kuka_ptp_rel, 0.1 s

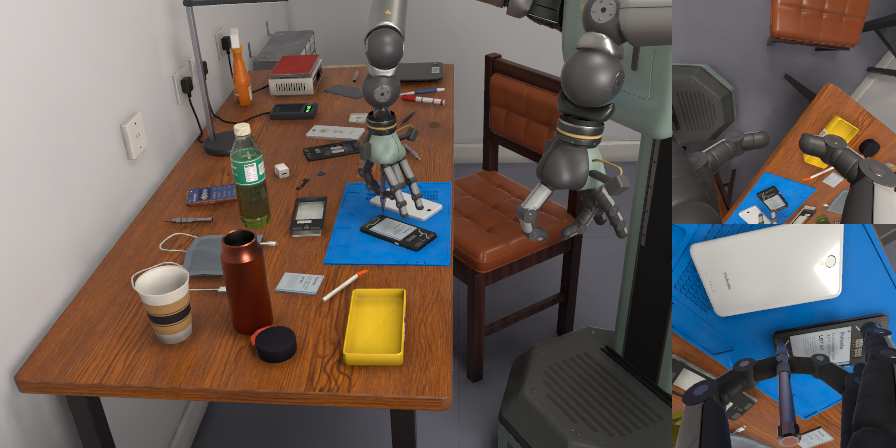R joints 113 42 -126 113 -63 6 48, 496 -229 60, 4 1 -100, -33 94 0, 5, tips 0 -13 129, 23 81 144, 0 10 130, -23 81 144. L joints 137 55 -123 125 -77 14 -25, 473 287 217, 18 1 -98, 98 -2 18, 26, tips 0 23 129, 23 -102 129, 0 -21 131, -23 -102 129. Torso joints 630. Base. Camera 1066 995 770, -30 -81 -49, -92 39 -8

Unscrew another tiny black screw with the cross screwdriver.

R: PTP_REL {A1 0.54, A2 0.46, A3 -0.82, A4 0.23, A5 1.00, A6 0.32, A7 -13.43}
R: GRIP(0.0)
L: GRIP(26.5)
